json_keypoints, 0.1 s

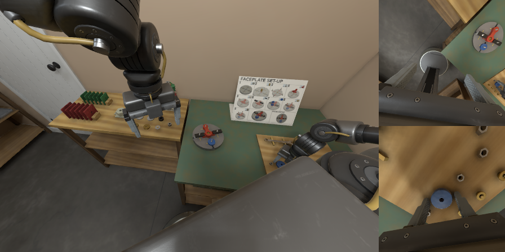R 185 -603 25, 0 0 -100, -93 -36 0, 57. L 384 -45 389, 0 0 -100, 0 -100 0, 110. Base. Camera 121 -32 674, 60 -26 -76, -40 -92 0
{"right": {"points": [185.7, -602.5, 145.1, 221.2, -588.8, 25.0, 149.5, -616.6, 25.2]}, "left": {"points": [383.9, -44.8, 509.0, 383.9, -109.8, 389.1, 383.8, 20.2, 389.0]}, "base": [0.0, 0.0, 0.000]}

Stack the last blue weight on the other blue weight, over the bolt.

{"right": {"points": [185.5, -602.8, 145.2, 203.7, -595.9, 25.2, 166.7, -610.0, 25.3]}, "left": {"points": [384.1, -44.8, 508.8, 384.1, -109.9, 388.8, 384.0, 20.1, 388.8]}}
